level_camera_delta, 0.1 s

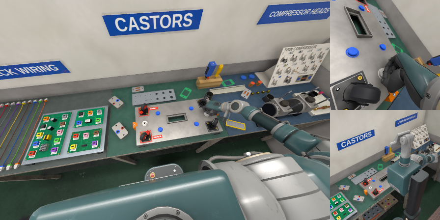R 297 672 362, -2 100 2, -71 -3 70, 0, tips 18 41 103, 20 52 104, 6 43 68, -10 41 60, -21 40 55. Base. Head -10 60. Camera 719, 1 87 50, 100 -1 0

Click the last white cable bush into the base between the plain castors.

R503495497498500498502t499492503i498509503m500500505r500498504l500500501 B500500500 E501500
